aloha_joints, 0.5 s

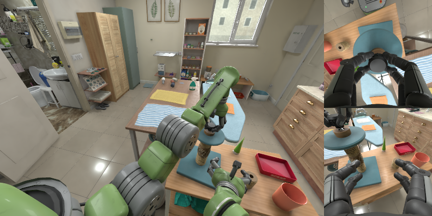R joints -36 -50 68 115 103 106 -89, 456 -137 273, 83 -24 -50, -28 -96 0, 80, tips 18 -48 146, 18 48 146, -18 48 146, -18 -48 146. L joints -25 70 36 7 63 -152 -18, 627 -57 337, 0 1 -100, 29 96 1, 18, tips 19 17 145, 18 -17 146, -18 -23 146, -18 20 146. Torso joints 825. Camera 117 28 753, 79 27 -55, 33 -95 0
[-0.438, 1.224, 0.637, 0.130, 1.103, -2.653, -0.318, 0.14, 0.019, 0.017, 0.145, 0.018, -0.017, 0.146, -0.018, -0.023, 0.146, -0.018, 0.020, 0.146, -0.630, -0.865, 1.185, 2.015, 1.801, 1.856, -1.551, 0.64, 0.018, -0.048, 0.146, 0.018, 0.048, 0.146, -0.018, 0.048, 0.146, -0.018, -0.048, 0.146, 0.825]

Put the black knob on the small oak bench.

[-0.434, 1.248, 0.596, 0.159, 1.118, -2.667, 0.807, 0.00, 0.019, 0.009, 0.142, 0.018, -0.002, 0.140, -0.018, -0.003, 0.140, -0.018, -0.001, 0.138, -0.624, -0.855, 1.192, 2.000, 1.804, 1.860, -1.560, 0.64, 0.018, -0.048, 0.146, 0.018, 0.048, 0.146, -0.018, 0.048, 0.146, -0.018, -0.048, 0.146, 0.824]
